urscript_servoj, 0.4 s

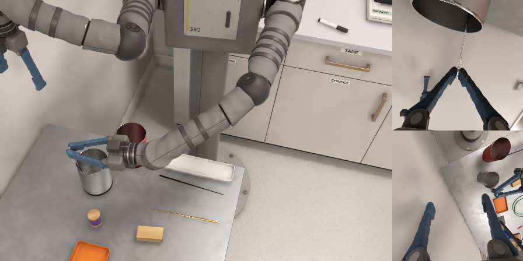R joints 100 -10 69 93 20 146 57, 447 -509 390, 0 0 -100, 37 93 0, 124. L joints 82 -10 -114 50 -136 -38 -108, 570 -356 229, 0 -100 -9, 100 1 -8, 4. Camera 1302 53 1267, -64 -4 -77, -11 99 3
servoj([1.7458, -0.1811, 1.2078, 1.6217, 0.3468, 2.5425, 0.9904]) # right
rq_move(0) # right
servoj([1.4285, -0.1831, -1.9816, 0.8695, -2.3752, -0.6702, -1.8899]) # left
rq_move(247) # left

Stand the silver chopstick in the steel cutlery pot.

servoj([1.4262, -0.1854, -1.9836, 0.8654, -2.3758, -0.6713, -1.8888]) # left
rq_move(183) # left
